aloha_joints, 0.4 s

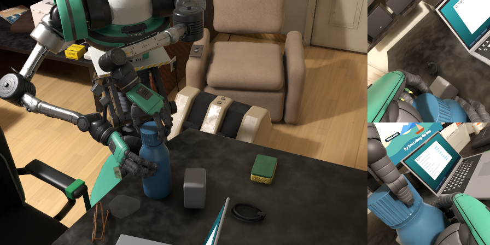R joints 31 49 -40 108 -152 20 -79, 581 -94 136, 31 88 -35, 94 -33 0, 78, tips 15 3 124, 21 96 126, 4 96 125, -12 95 122, -28 92 108. L joints 103 -14 -88 49 56 -103 100, 589 -99 226, -1 1 -100, -74 -68 0, 50, tips 16 -15 125, 21 -79 125, 4 -81 125, -13 -75 122, -28 -75 109. Torso joints 214. Camera 1552 -342 979, -76 27 -59, 36 93 -3
[1.804, -0.248, -1.534, 0.858, 0.983, -1.794, 1.754, 0.52, 0.016, -0.015, 0.125, 0.021, -0.079, 0.125, 0.004, -0.081, 0.125, -0.013, -0.075, 0.122, -0.028, -0.075, 0.109, 0.535, 0.851, -0.691, 1.893, -2.659, 0.344, -1.375, 0.81, 0.015, 0.003, 0.124, 0.021, 0.096, 0.126, 0.004, 0.096, 0.125, -0.012, 0.095, 0.122, -0.028, 0.092, 0.108, 0.214]

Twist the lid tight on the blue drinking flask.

[1.784, -0.030, -1.514, 1.199, 0.959, -1.599, 1.480, 0.37, 0.018, -0.053, 0.113, 0.020, -0.056, 0.120, 0.005, -0.068, 0.122, -0.013, -0.071, 0.121, -0.028, -0.075, 0.109, 0.533, 0.851, -0.689, 1.893, -2.661, 0.342, -1.374, 0.66, 0.017, 0.042, 0.118, 0.021, 0.075, 0.127, 0.005, 0.082, 0.124, -0.012, 0.089, 0.122, -0.028, 0.092, 0.108, 0.214]
